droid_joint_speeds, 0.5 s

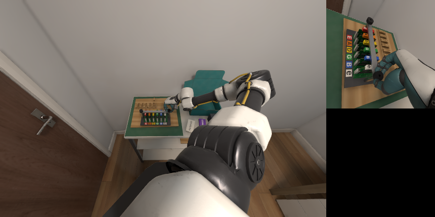R joints -45 85 105 46 -14 33, 364 -478 121, -1 0 -100, 98 18 -1, 16, tips 16 30 124, 25 61 125, 6 62 125, -10 42 57, -22 41 51. Torso joints 457. Base. Head -47 49. Camera 43 -63 754, 44 -48 -76, -74 -68 0

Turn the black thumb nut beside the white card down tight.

[0.29, -0.47, 0.15, -0.64, -0.71, 0.74, 0.98, 0.000, 0.000, 0.000, 0.000, 0.000, 0.000, 0.000, 0.000, 0.000, 0.000, 0.002, -0.002, 0.000, 0.000, 0.000, 0.001, 0.000, 0.000, 0.000, 0.00, 0.00]
